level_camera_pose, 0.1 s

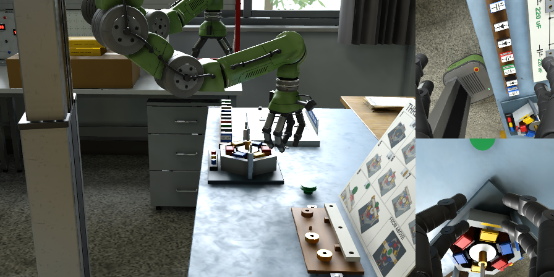R 205 457 1276, -1 100 1, -72 0 -69, 41, tips 19 -28 147, 18 29 147, -18 28 147, -18 -28 147. L 18 333 1773, 0 100 0, 95 0 -32, 126, tips 18 74 147, 18 -74 147, -18 -74 147, -18 74 147. Base. Camera 574, 0 33 94, 100 0 0
R551614569499600501428500431041t500500500i500500500m500500500r500500500 L504583693500600500595500468126t500500500i500500500m500500500r500500500 B500500500

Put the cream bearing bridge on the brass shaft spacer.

R555616555500600500418500443041t500501500
